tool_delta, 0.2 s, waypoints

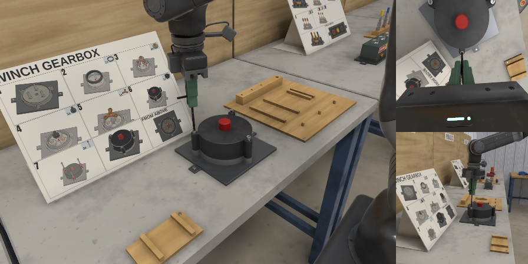R -33 310 608, -2 100 0, 28 0 -96, 4. Camera 464, -3 55 84, 100 6 0

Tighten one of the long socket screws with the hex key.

R499500500498500400496
